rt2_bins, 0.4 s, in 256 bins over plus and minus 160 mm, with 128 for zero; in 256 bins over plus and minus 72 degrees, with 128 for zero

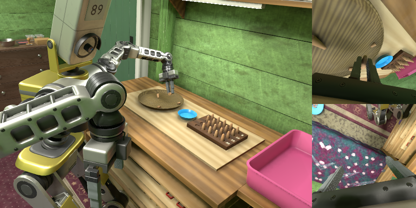R 318 -347 254, 0 0 -100, 0 100 0, 110. L 298 602 81, 29 -47 -83, 86 -24 44, 15. Base. Camera 487 -716 636, -18 88 -43, 97 23 6

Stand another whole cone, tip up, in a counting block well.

0 128 128 128 128 128 128 0 167 86 128 147 88 80 231 128 128 128
